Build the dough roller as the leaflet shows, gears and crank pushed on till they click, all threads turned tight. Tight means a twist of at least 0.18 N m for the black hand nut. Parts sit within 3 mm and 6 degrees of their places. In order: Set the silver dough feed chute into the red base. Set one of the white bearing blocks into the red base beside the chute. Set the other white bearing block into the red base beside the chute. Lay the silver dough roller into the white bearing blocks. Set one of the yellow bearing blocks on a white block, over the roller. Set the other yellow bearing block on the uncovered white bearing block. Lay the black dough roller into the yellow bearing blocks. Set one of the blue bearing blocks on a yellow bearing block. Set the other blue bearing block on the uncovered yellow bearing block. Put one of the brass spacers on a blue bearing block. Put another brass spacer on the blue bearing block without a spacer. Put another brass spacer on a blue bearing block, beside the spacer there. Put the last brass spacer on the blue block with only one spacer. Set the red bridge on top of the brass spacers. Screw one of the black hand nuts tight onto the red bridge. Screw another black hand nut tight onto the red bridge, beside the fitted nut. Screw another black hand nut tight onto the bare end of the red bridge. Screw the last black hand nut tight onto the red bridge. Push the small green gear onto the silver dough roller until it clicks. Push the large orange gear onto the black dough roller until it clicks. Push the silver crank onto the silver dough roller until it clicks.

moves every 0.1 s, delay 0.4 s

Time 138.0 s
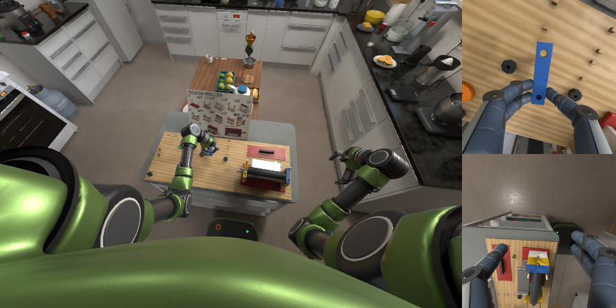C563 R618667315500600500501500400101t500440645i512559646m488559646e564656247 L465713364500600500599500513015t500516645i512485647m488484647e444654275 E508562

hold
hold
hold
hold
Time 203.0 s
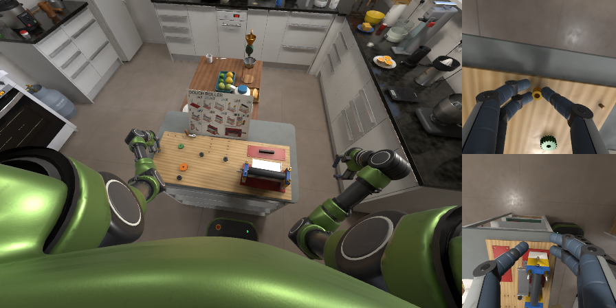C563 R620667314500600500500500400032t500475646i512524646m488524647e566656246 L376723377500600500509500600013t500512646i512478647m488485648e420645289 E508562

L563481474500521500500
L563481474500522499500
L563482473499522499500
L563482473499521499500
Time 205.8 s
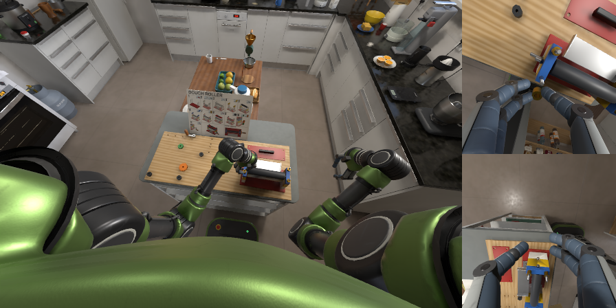C563 R620667314500600500500500400032t500475646i512524646m488524647e565656246 L516682321500600500599500516013t500512646i512478647m488485648e448657255 E508562

hold
hold
L498499499
hold
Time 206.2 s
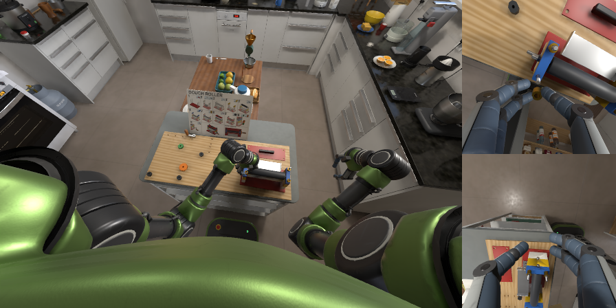C563 R620667314500600500500500400032t500475646i512524646m488524647e565656247 L517683320500600500599500517013t500512646i512478647m488485648e448657255 E508562

hold
hold
hold
hold
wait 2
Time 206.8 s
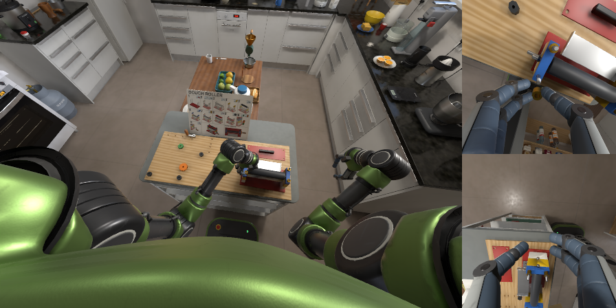C563 R620667314500600500500500400032t500475646i512524646m488524647e565656247 L517683320500600500599500517013t500512646i512478647m488485648e448657255 E508562

L498500505499500501500
L498501510498500503500
L498502511
L499504507498500502500
L499505502
L499506499
L498508498
L499511498
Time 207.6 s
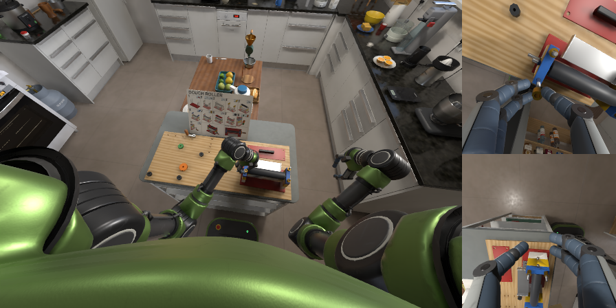C563 R620667314500600500500500400032t500475646i512524646m488524647e565656247 L517683323498600498599502516013t500512646i512478647m488485648e450656258 E508562

L499514499
L499514499
L499510500
hold
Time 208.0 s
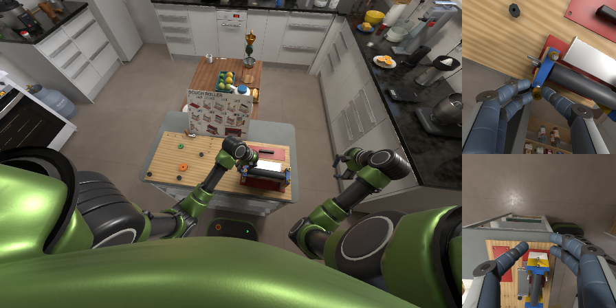C563 R620667314500600500500500400032t500475646i512524646m488524647e565656246 L517685324497600497599503517013t500512646i512478647m488485648e450656258 E508562

hold
hold
L499503499
L499507499
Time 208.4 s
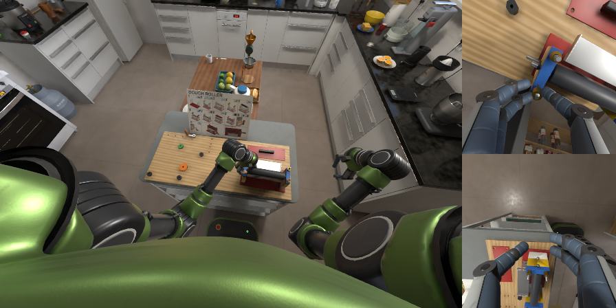C563 R620667314500600500500500400032t500475646i512524646m488524647e565656247 L517690324497600497599503516013t500512646i512478647m488485648e449657257 E508562

L499510499
L499510499
hold
L499503499
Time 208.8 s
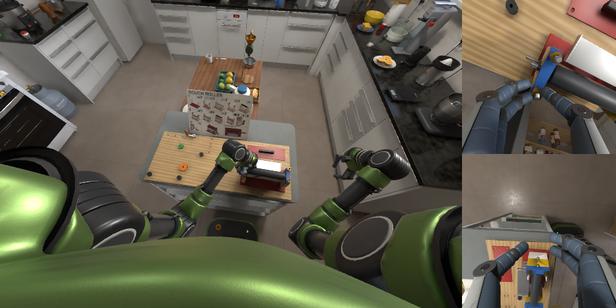C563 R620667314500600500500500400032t500475646i512524646m488524647e565656247 L517690324497600497599503516013t500512646i512478647m488485648e449657257 E508562

hold
hold
Lt500501500m500502500
L499500499t500501500m500500501
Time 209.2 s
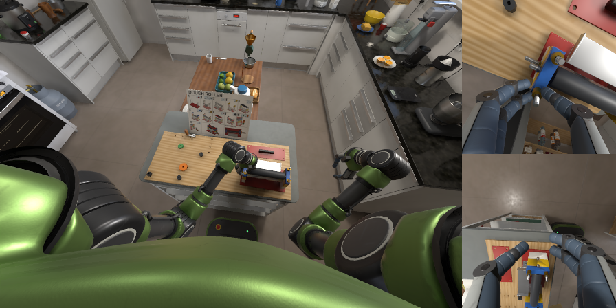C563 R620667314500600500500500400032t500475646i512524646m488524647e565656247 L517694324497600497599503517013t500512646i512478647m488485648e449657256 E508562

Lt500501500i500498500m500498500
L499499499t500502500i500497500m500497500
L499493499t500503500i500495500m500496500
L498485499t500511499i500492500m500491499
L499473499t500511499i500494500
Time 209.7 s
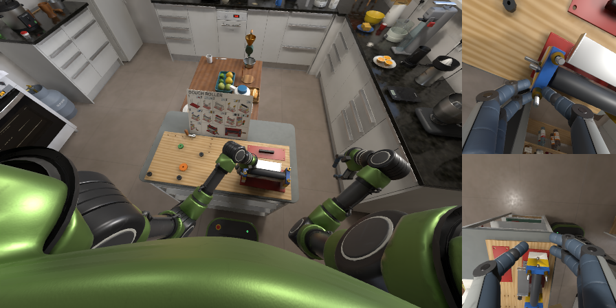C563 R620667314500600500500500400032t500475646i512524646m488524647e565656247 L517694324497600497599503517015t500513646i512478647m488484648e449657256 E508562

L499465499i500498500m500495499
L499464499i500503500m500499500
L499470499i500505500
L499482499i500505500m500501500
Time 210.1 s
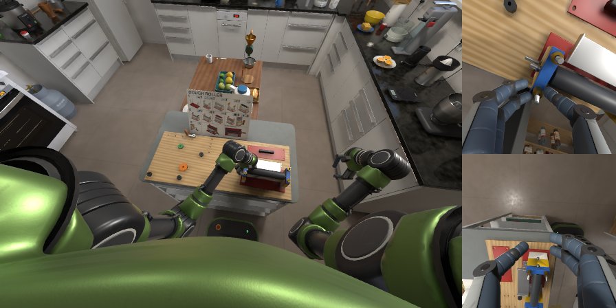C563 R620667314500600500500500400032t500475646i512524646m488524647e565656246 L517692324497600497599503516023t500517646i512473647m488480648e449657257 E508562

hold
hold
hold
hold
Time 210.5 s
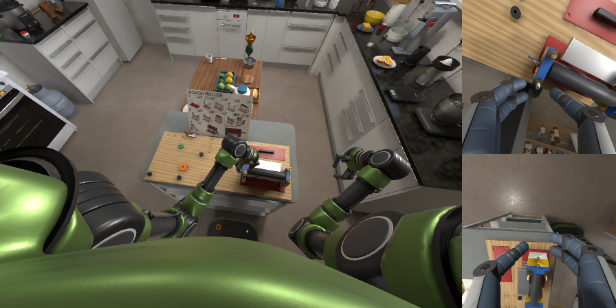C563 R620667314500600500500500400032t500475646i512524646m488524647e565656247 L517681324498600497599503517034t500525645i512473647m488475647e451656259 E508562

B498507500
B495519500
L497499499 B491534500
B487547500
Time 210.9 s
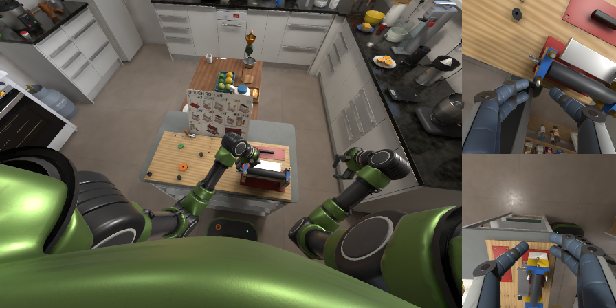C563 R620667314500600500500500400032t500475646i512524646m488524647e565656246 L517679324497600497599503516032t500525645i512476647m488476647e451656260 E508562

B484556500
B483562500
B483563500
B484560499
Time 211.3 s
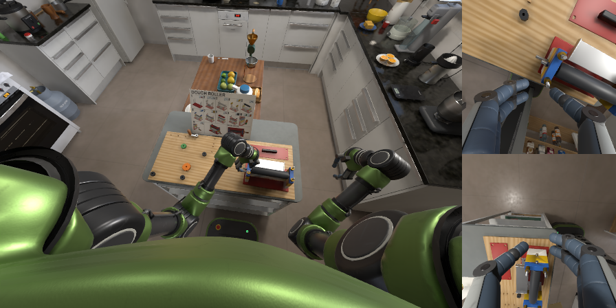C563 R618668314499600500500500400032t500475646i512524646m488524647e563656246 L515679323497600497599504517032t500525645i512476647m488476647e450656259 E508562

B486554499
B488544500
B491533500
B495519500
